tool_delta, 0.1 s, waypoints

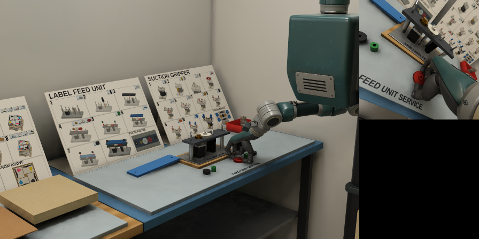R 210 589 1606, -1 100 1, -72 -1 69, 20, tips 17 22 106, 17 71 107, 6 44 66, -10 41 58, -21 39 53. Base. Camera 597, 0 26 97, 100 0 0

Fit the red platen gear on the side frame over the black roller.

R500500494500500501486t500505499i501493498m500500498r500500499l500501499 B500499500
